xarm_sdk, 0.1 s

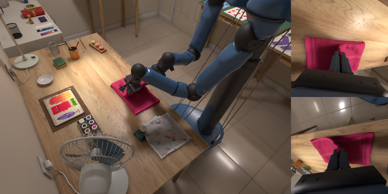R 424 19 865, 35 -17 -92, -49 81 -33, 9. L 557 107 867, 23 -26 -94, 54 -77 34, 9. Base. Camera 515 819 1656, -5 -64 -76, -100 2 5
right.set_servo_cartesian([423.9, 18.5, 865.4, -160.0, 11.7, -144.7])
right.set_gripper_position(83)
left.set_servo_cartesian([556.8, 106.8, 866.9, 160.1, -2.1, 35.5])
left.set_gripper_position(81)
base.move(0.0, 0.0, 0.0)

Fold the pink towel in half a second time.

right.set_servo_cartesian([424.6, 17.6, 865.0, -160.0, 11.7, -144.7])
right.set_gripper_position(64)
left.set_servo_cartesian([557.8, 106.0, 866.5, 160.1, -2.1, 35.5])
left.set_gripper_position(63)
base.move(-9.4, 13.1, 0.0)
